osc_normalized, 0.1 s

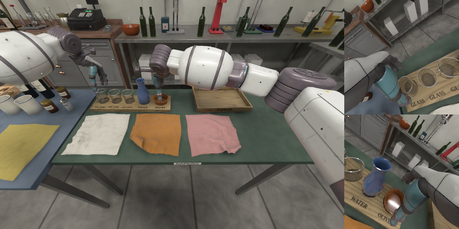R 833 71 916, 0 0 -100, 100 7 0, 119, tips 21 -13 152, 34 129 154, 9 130 155. L 856 424 938, -26 1 -97, -96 -5 26, 96, tips 21 0 153, 34 -116 155, 9 -117 155. Base. Head 0 46. Camera 233 0 1333, 70 0 -72, 0 -100 0

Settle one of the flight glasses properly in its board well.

[0.000, 0.000, 0.000, 0.000, 0.000, 0.000, -1.00, 0.000, 0.000, 0.000, 0.000, 0.000, 0.000, 0.000, 0.000, 0.000, -0.022, 0.004, -0.065, 0.000, 0.000, 0.000, -0.48, 0.001, -0.010, 0.000, 0.000, 0.009, 0.000, 0.000, 0.008, 0.000, 0.000, 0.000, 0.000, 0.000, 0.000]
